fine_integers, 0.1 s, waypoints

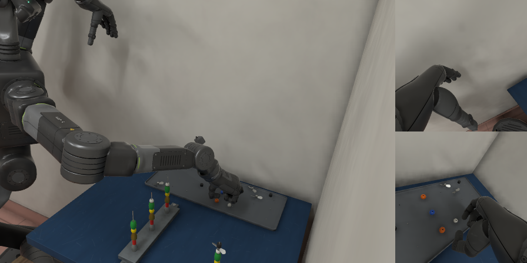R 509 -555 43, 6 16 -98, 90 -44 -2, 14, tips 17 26 107, 17 68 108, 6 44 74, -10 40 66, -22 39 60. L 299 -96 469, 1 10 -99, -85 -52 -6, 96, tips 15 12 123, 21 -106 124, 4 -106 125, -13 -107 122, -28 -104 102. Base. Camera -31 -1173 693, 50 74 -45, 84 -54 6
50907,-55461,4260,-25664,-16054,-2132,1445,1705,2642,10664,1707,6804,10786,631,4370,7393,-951,4045,6614,-2151,3906,5979,29930,-9628,46865,-26591,14850,653,9600,1502,1199,12308,2110,-10566,12424,397,-10619,12530,-1254,-10691,12154,-2814,-10437,10222,0,0,0

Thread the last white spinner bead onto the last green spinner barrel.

52684,-55791,2946,-25511,-16476,-2176,1449,1702,2649,10663,1746,6793,10787,631,4393,7354,-956,4026,6551,-2134,3902,5976,29888,-9603,46852,-26582,14842,664,9600,1501,1195,12310,2112,-10563,12425,397,-10616,12531,-1257,-10692,12153,-2816,-10434,10224,-31,-24,-2
